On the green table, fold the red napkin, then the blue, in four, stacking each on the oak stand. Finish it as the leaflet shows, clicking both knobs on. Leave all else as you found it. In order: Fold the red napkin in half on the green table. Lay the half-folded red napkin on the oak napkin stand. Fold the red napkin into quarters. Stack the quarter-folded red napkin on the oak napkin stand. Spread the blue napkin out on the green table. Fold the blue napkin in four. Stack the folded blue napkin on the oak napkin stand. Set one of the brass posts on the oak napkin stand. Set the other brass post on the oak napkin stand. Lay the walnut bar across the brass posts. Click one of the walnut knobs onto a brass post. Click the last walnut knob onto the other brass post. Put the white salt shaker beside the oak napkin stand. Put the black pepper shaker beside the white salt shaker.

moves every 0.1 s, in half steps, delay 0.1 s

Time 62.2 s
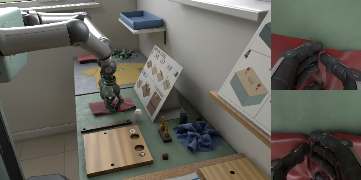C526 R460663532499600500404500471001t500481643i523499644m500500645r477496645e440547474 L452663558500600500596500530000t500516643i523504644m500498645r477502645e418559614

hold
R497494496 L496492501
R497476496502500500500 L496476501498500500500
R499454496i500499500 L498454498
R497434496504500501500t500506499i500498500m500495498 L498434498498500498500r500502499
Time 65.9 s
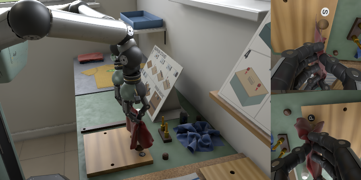C526 R491622442499600500403499475000t500483643i523496644m500501646r477497645e430524408 L483622469507596473597500524000t500515643i523505644m500497646r477503645e431538545

hold
L497498504
hold
hold
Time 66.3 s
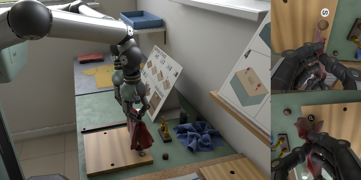C526 R491622442499600500403500475000t500483643i523496644m500501646r477497645e430524408 L483622469507596473597500524000t500515643i523505644m500497646r477503645e431538546

R494500499 L494500503
R482510498499502496500 L482510500500500498500
R469524494499502494500 L469524496501498496500
R460534489501500494500e485528460 L459532491501498494500
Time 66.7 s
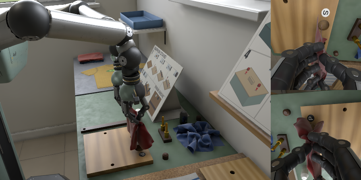C526 R490623442501600500403501476000t500483643i523496644m500501646r477497645e429524406 L482623469507596473597499524000t500515643i523505644m500497646r477503645e431538547

R456538488501500494500e480534452 L454536490503500494500
R454538490501500492500e478532454 L455538492503500494500
R454538490501500492500 L453540492501498494500
R454538490501500494500 L453540494501498494500
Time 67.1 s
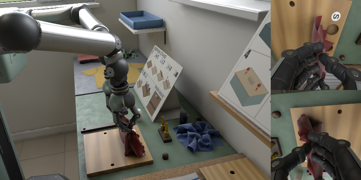C526 R481631440506600501403506476000t500483643i523496644m500501646r477497645e425530396 L473631467512596475597494525000t500515643i523505644m500497646r477503645e432542549

R454538490501500494500e477534463 L455538494503498492500
R456538490501502492500e475542461 L455538492503500492500
R454540488501502492500 L452538490503500494500
R454540488501500494500 L452540490501498494500
